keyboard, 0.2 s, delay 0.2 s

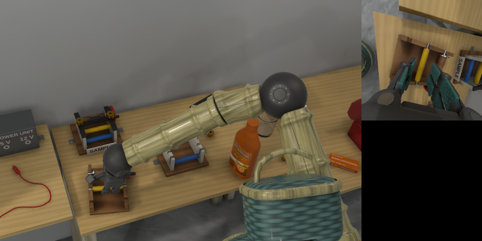R -125 1274 896, -16 94 30, -16 -33 93, 37. Camera 1356, 6 73 68, 100 -8 0

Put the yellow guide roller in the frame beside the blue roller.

> a3 f17 w6
